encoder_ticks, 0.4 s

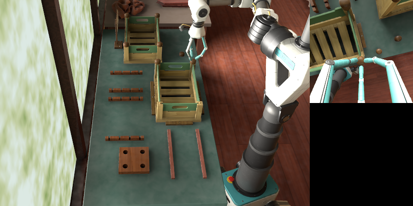R joints 104 129 -102 125 -98 93 -30, 173 -513 153, 2 0 -100, -90 -44 -1, 21, tips 0 -20 198, 14 8 198, -14 8 198. Torso joints 417. Base. Camera 949 830 1328, -27 -65 -71, -93 36 2
3233,3518,887,3470,933,3103,1711,21,0,-20,198,14,8,198,-14,8,198,417,0,0,2048

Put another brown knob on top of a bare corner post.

3223,3555,930,3406,944,3125,1605,47,0,-30,199,25,14,199,-26,15,199,416,0,1,2048
